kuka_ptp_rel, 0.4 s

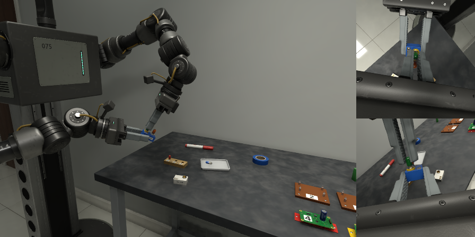R joints 32 30 -62 123 -3 -43 -128, 511 -3 980, 68 68 -28, 68 -73 -12, 29. L joints 111 0 -137 75 -27 60 -139, 524 11 1014, -44 -28 -85, -59 81 4, 9. Torso joints 768. Camera 920 -537 1206, -45 86 -24, 88 47 1

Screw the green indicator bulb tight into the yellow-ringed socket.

R: PTP_REL {A1 0.02, A2 -0.03, A3 -0.01, A4 -0.05, A5 -0.01, A6 0.01, A7 0.01}
R: GRIP(0.1)
L: PTP_REL {A1 0.09, A2 -0.10, A3 -0.21, A4 -0.25, A5 0.13, A6 0.42, A7 -0.03}
L: GRIP(24.5)
